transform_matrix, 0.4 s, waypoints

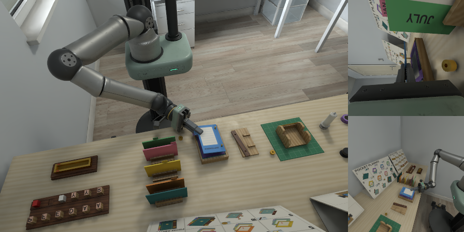R 490 157 61, 76 64 -11, 1 -17 -98, 3. Base. Camera 911 45 717, -62 4 -78, 15 99 -8
matrix: 0.647 0.005 0.762 0.490 -0.750 -0.174 0.638 0.157 0.136 -0.985 -0.109 0.061; gripper: 0.003
base: 0.000 0.000 0.000

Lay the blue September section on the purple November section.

matrix: 0.647 0.009 0.763 0.490 -0.744 -0.216 0.633 0.157 0.171 -0.976 -0.133 0.051; gripper: 0.000
base: 0.000 0.001 0.000
